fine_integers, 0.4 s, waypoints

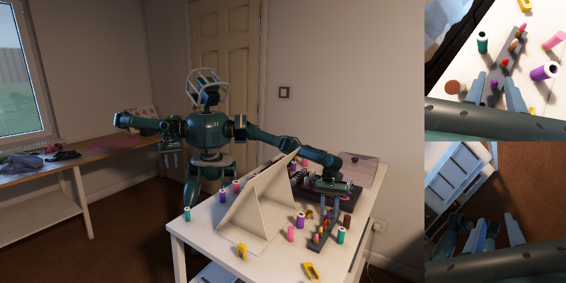R 376 -141 131, 19 8 -98, 41 -91 0, 33. L 642 556 59, 60 -17 -78, -29 -96 -2, 33. Base. Camera 1459 227 603, -95 -13 -30, -13 99 -3
37575,-14068,13098,-30140,-6503,-3213,3332,64166,55589,5910,28621,-4417,10065,3344,0,0,0

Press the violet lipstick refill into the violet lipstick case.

37584,-14071,13093,-30140,-6502,-3213,3332,64174,55591,3911,28627,-4409,10076,3344,-1,5,-5
